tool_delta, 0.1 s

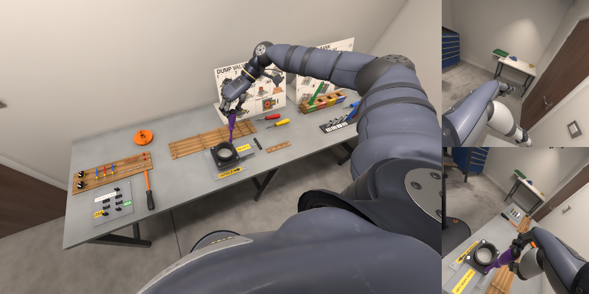R 43 474 461, -6 100 -8, -88 -9 -47, 19, tips 13 30 124, 24 66 126, 6 62 125, -11 43 56, -22 42 51. L -506 153 99, -65 54 53, 63 0 78, 96, tips 15 12 123, 21 -106 124, 4 -106 125, -13 -107 122, -28 -104 102. Base. Head -22 57. Camera 1617, 0 84 54, 100 0 0

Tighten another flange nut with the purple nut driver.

R500500500500500500485t504525491i497484495m500491496r500500500l500500500 L500500500 B500500500 E501499
